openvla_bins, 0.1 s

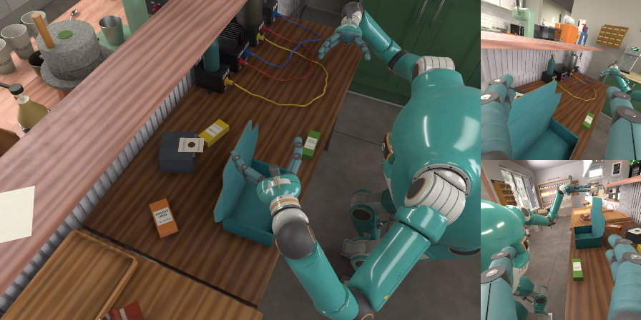R 339 -344 1216, -28 80 -53, -95 -16 26, 126, tips 0 -75 146, 12 74 147, -12 74 147. L 61 -21 853, -18 -74 65, 97 -25 -2, 126, tips 0 75 145, 12 -74 147, -12 -74 147. Base. Camera 1808, 0 -61 -79

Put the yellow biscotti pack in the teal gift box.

128 128 128 128 128 128 255 128 128 128 128 128 128 128 128 128 128 128 128 128 128 128 255 128 128 128 128 128 128 128 128 128 134 136 124
